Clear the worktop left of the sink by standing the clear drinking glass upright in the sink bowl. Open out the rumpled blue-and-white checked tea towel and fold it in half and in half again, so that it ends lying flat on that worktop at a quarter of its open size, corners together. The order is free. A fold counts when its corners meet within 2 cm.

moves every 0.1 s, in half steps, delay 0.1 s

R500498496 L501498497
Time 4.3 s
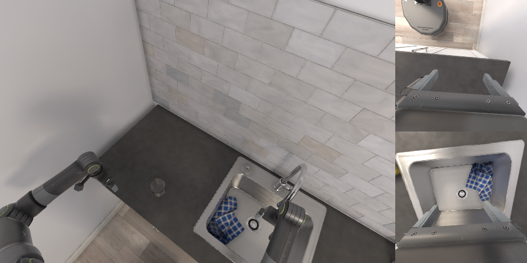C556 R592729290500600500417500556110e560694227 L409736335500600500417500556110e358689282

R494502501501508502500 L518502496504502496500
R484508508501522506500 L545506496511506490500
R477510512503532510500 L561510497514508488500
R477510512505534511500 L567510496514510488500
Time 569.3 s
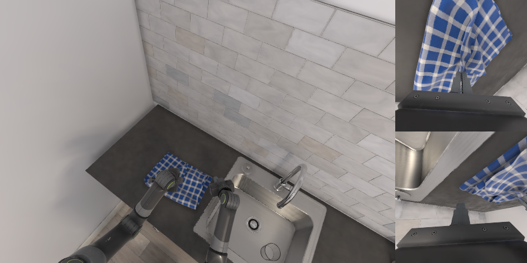C556 R540754351483568571403500476000e531738243 L492760348523591534506464593003e440755289

L503522483496500502500
L503522483496500502524
L501512488
hold
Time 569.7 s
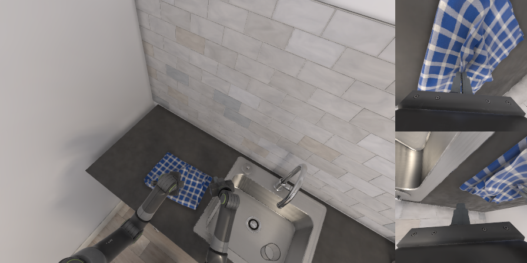C556 R540754350483568571403500476000e531738243 L493765345521593531506467594003e441757285

hold
hold
hold
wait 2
L503492492505500497500
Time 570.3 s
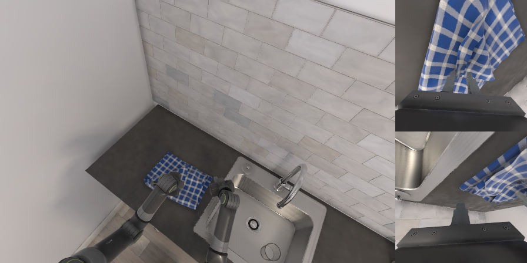C556 R540753350483568571403500476000e531738243 L493765345521593531506467594027e441757285

L505486487508500494474
hold
L500496496502500499500
hold
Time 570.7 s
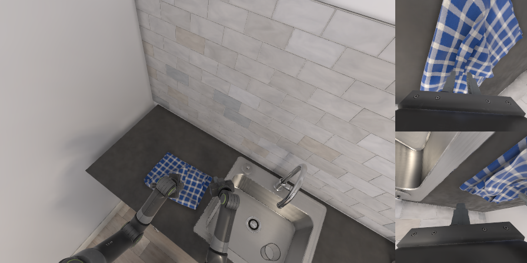C556 R540753350483568571403500476000e531738243 L494763344523591534505463593023e441758282

hold
hold
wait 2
L501498497
R499500498e504488503 Le501494497
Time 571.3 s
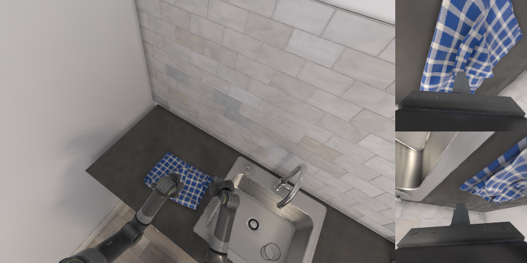C556 R540753350483568571403500476000e531738243 L494764344523591535506463593000e441758282

Re503482501 Le499488494
Re502478499 Le497484490
Re501474497 Le496480487
Re501468497 Le495476485
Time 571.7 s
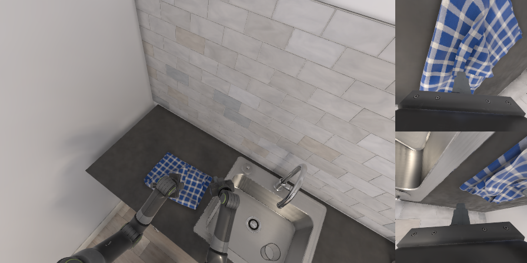C556 R540754351483568571403500476000e530736243 L494763344523591535506463593000e441756281

R500500496e503466496 Le494472483
Re503464496 Le495470485
Re504462498 Le495470485
R500498496e504462500 Le496470487
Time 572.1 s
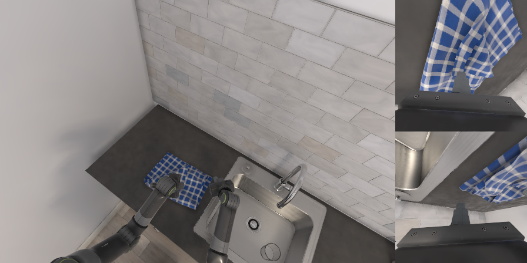C556 R540754351483568571403500476000e530730241 L494763344523591535505463593000e439750277

Re504464500 Le496472488
Re504468503 Le496476493
R500496496e504472503 Le497480495
Re504478504
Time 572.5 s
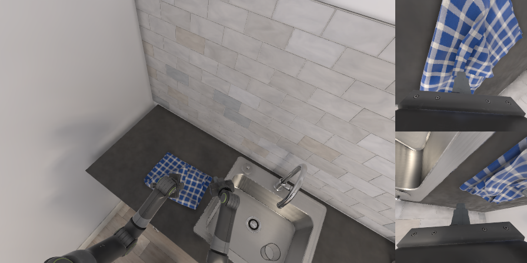C556 R540754351483568571403500476000e529723241 L494764344523591535506463593000e438745274

hold
hold
hold
hold
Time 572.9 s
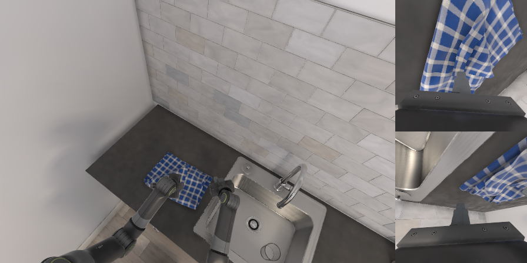C556 R540754350483568571403500476000e529721240 L494764344523591534506463593000e438743273

L501496497492504506512
L503498496483508515523
L502498499478510518500
L502498499478510518535
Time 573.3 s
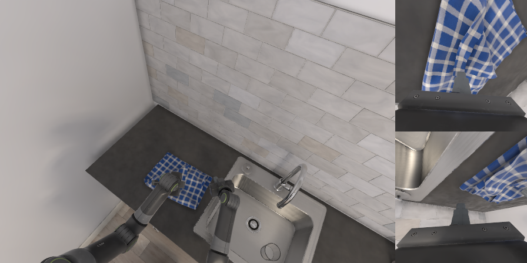C556 R540753350483568571403500476000e529721240 L494764344518595526512472595003e440741277

L501498497478510518500
L502498495478510518522
L502498495479510517500
L501498497481508516500
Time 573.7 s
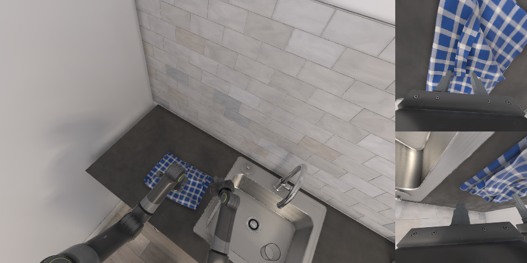C556 R540754351483568571403500476000e529721240 L495764344506600507522492597047e445734286

L501498497487504511500
hold
hold
hold
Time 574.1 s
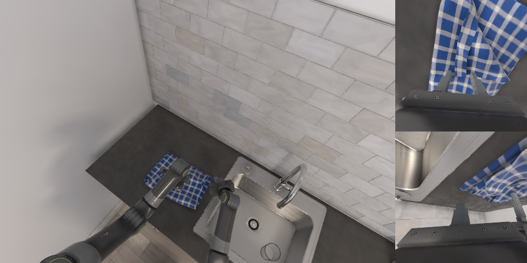C556 R540754351483568571403500476000e529721240 L495764344500600500525501597047e448729291

hold
L501506497
L501516497
L498518496
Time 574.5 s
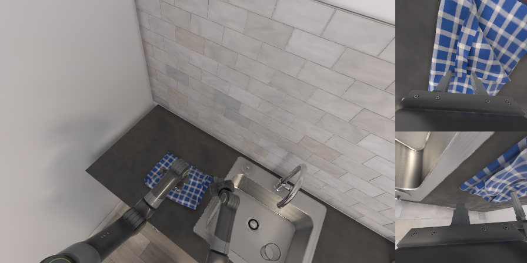C556 R540753350483568571403500476000e529721240 L495765344500600500524500597047e448729290

L498516496500500500497
L500518496500500500497
L501516497
L499508498
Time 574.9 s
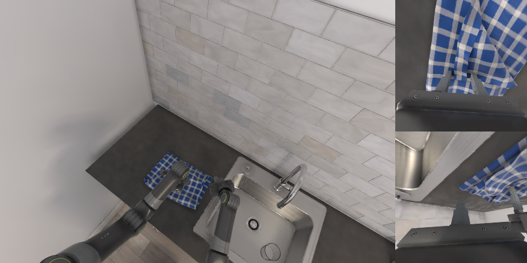C556 R540753351483568571403500476000e529721240 L495770344500600499524501597047e448730289

hold
hold
L501498497500500500490
L501498497500500500490
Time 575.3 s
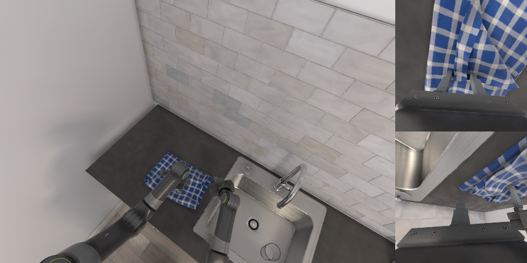C556 R540753351483568571403500476000e529721240 L495771344500600499524501597037e448730289

L501496497502500499494
hold
hold
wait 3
L499502498
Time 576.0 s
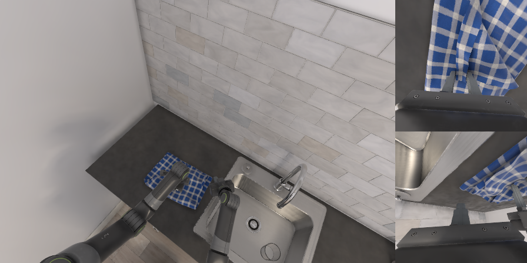C556 R540753351483568571403500476000e529721240 L495771344500600500524500597028e448731289

L499504498500500500490
L498502496500500500490
L498500496500500500490
hold
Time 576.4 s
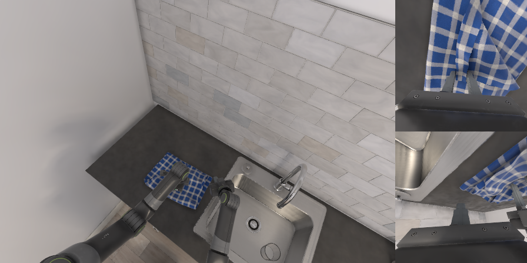C556 R540753351483568571403500476000e529721240 L495771344500600500524500597028e447731289

hold
hold
hold
hold
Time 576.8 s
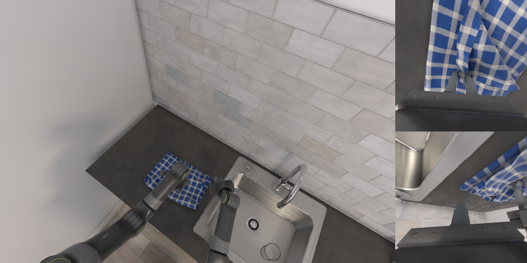C556 R540753351483568571403500476000e529721240 L495771344500600500524500597018e447731289

L501492497
L501486497500500500491
L501488497500500500491
L499494498500500500491
hold
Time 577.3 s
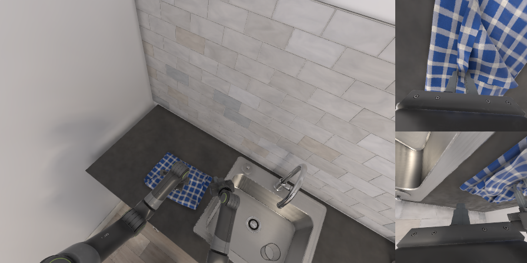C556 R540753351483568571403500476000e529721240 L495770344500600500524500597018e448730289

L500498496
L500498496500500500495
hold
hold
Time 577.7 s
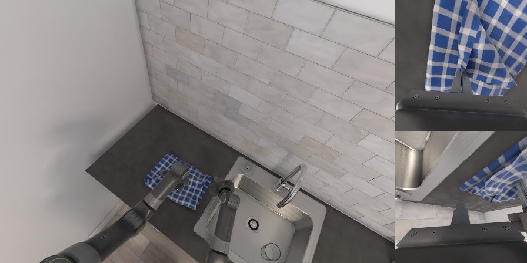C556 R540753351483568571403500476000e529721240 L495770344500600500524500597002e448730289

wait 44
L499486503503502496500
L499474507505502493500
L500470509505500493500
L499472507504500494500
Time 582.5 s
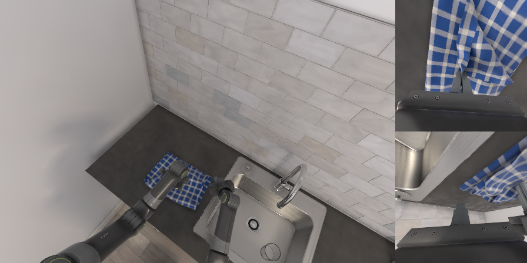C556 R540753351483568571403500476000e529721240 L495767345503600501525498597002e446730290

L500480504502500495500
hold
hold
hold
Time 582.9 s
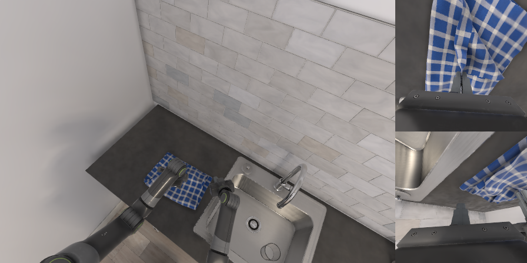C556 R540753351483568571403500476000e529721240 L495763347506600503525496597002e445730291

L492484511501488493500
L484468526503474487500
L478462533504470485500
L480464532503470483500
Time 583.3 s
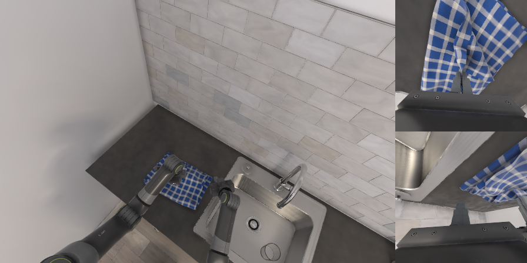C556 R540753351483568571403500476000e529721240 L492759351512599505512493599002e442729294

L480468532501470484500
L481474534500470487500
L482480536497470490500
L483486537495470494500
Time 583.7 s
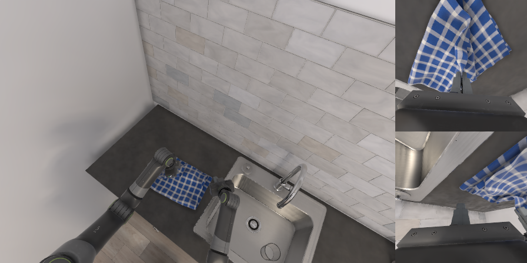C556 R540753351483568571403500476000e529721240 L488753359521597510488493599002e434727299

L482490540492468497500
L482494540492468497500
L481496538492468497500
L483502537491468495500
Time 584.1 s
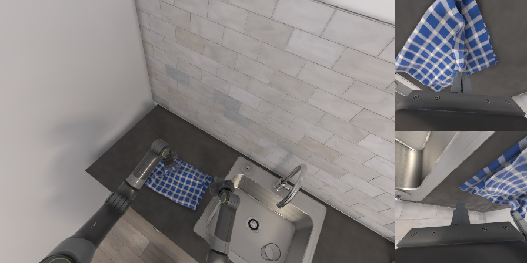C556 R540754351483568571403500476000e529721240 L484752368522597509464500593002e431722305

L486506534491468495500
L486512531492468493500
L488514530492470493500
L489520528490470494500
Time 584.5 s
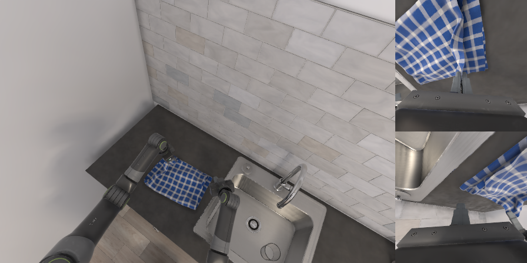C556 R540753351483568571403500476000e529721240 L480754377525597507443508581002e430716310

L489520528491470491500
L490520525492472493500
L494510514496482496500
hold
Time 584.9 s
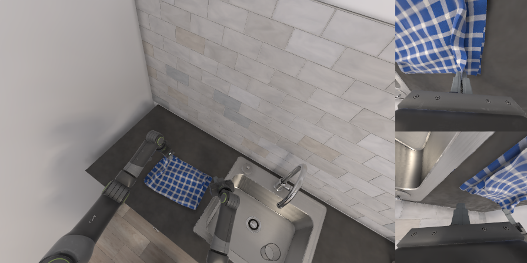C556 R540753351483568571403500476000e529721240 L478759383528596506427517566002e430712313

hold
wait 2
L500498496
hold
L500496496
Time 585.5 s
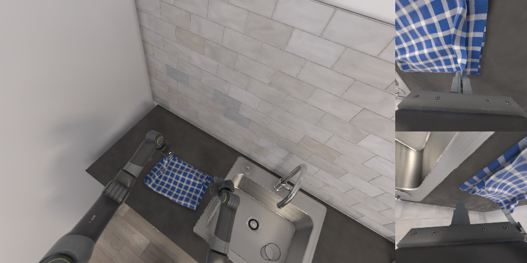C556 R540754351483568571403500476000e529721240 L478759384529596506427518566002e430712314

R500496496e506504508 Le507504505
Re507514510 Le506514508
Re507520510 Le504518509
Re507520510 L501494497e505518511
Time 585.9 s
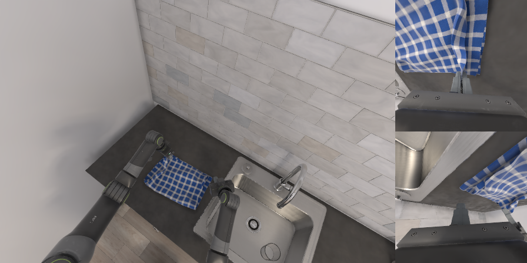C556 R540753350483568571403500476000e529724240 L478759383529596507427517566002e429714314

R498496496e508522512 Le505520511
Re508524512 Le505520511
Re508524512 Le505520511
Re509522513 Le505520511
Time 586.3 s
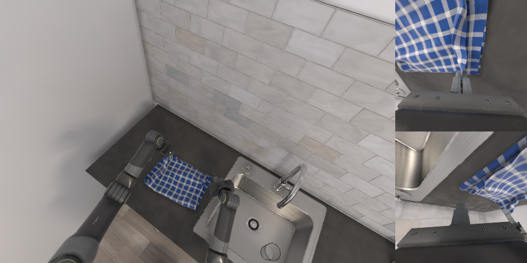C556 R540753350483568571403500476000e529731241 L478759383529596506427517566002e429720315

R501498497e510520511 Le507516510
Re510516511 L500498496e507514510
Re509510509 L500498496e508510507
R500498496e506506508 Le507504505
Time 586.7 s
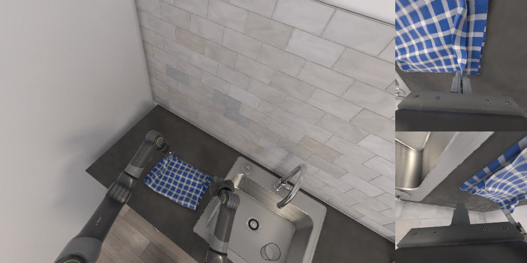C556 R540753351483568571403500476000e530737243 L478759383529596506427517566002e428725317

Re505500506 L501498497
hold
hold
hold
L497508504496494496500
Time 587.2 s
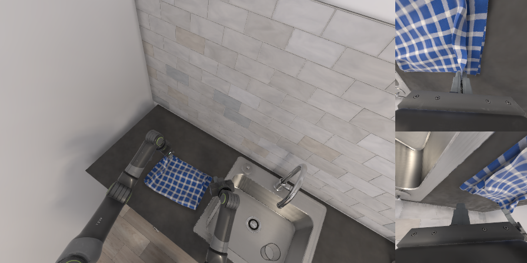C556 R540753351483568571403500476000e531738243 L478759384529596507427517566002e428726317

L496518511489490492500
L495520513488488490500
L495520513490488489500
L495520513490488489500
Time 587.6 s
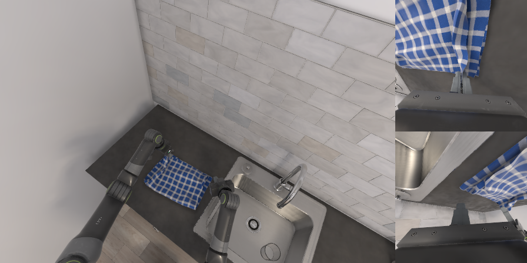C556 R540753351483568571403500476000e531738243 L478763386533594502424525560002e428724319

L495518512489490492500
L498508505493494495500
L499500498499498498500
hold
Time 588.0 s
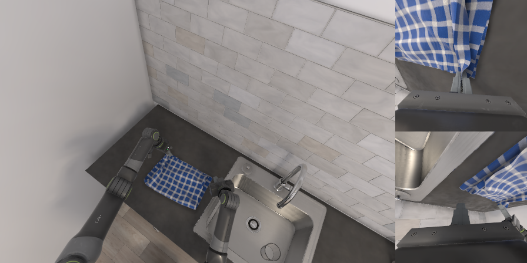C556 R540753351483568571403500476000e531738243 L477767390539592498422535552002e430719321

hold
hold
hold
L501498493
hold
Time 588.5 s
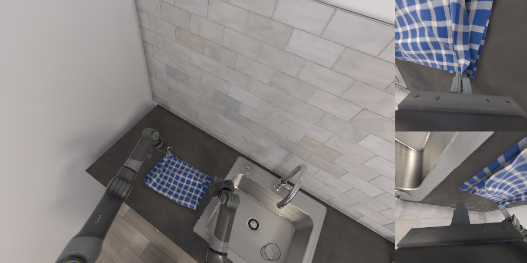C556 R540754351483568571403500476000e531738243 L477767390539592498422534552002e429719321

hold
hold
L501504493
L501510493
L502512495
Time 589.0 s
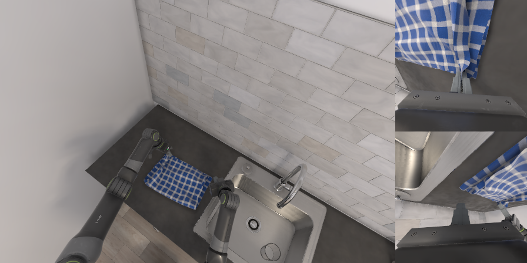C556 R540753351483568571403500476000e531738243 L477768389539592498422534552002e430720321

L502510495
hold
hold
hold
L499500494500500500514
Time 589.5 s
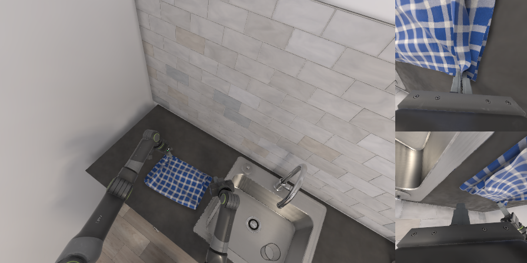C556 R540753350483568571403500476000e531738243 L477769389539592498422534552002e430720320

L499498494501500502526
L495496498504500507500
L489496501508500512538
L487494504512500514500
L485494505512500514517
